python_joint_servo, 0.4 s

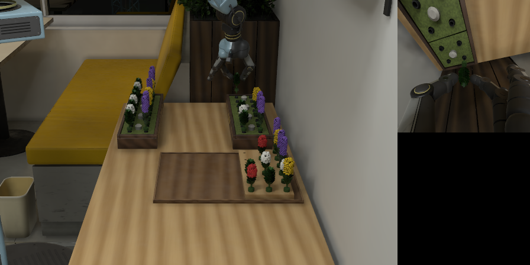R joints 20 71 27 74 -21 25 -127, 933 0 144, 28 23 -93, -65 76 -1, 25, tips 0 -24 175, 30 102 174, 0 24 177, -30 98 175. Torso joints 748. Base. Camera -224 -1707 780, 46 80 -39, 87 -50 0
arm.servo_j([0.358, 1.246, 0.477, 1.291, -0.366, 0.434, -2.216])
arm.gripper.move(0.025)
arm.move_thumb(0.000, -0.024, 0.175)
arm.move_index(0.030, 0.102, 0.174)
arm.move_middle(0.000, 0.024, 0.177)
arm.move_ring(-0.030, 0.098, 0.175)
torso.move(0.748)
base.move(0.000, 0.000, 0.000)

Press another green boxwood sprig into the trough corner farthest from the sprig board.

arm.servo_j([0.356, 1.253, 0.476, 1.286, -0.367, 0.431, -2.217])
arm.gripper.move(0.010)
arm.move_thumb(0.000, -0.017, 0.173)
arm.move_index(0.030, 0.101, 0.174)
arm.move_middle(0.000, 0.012, 0.174)
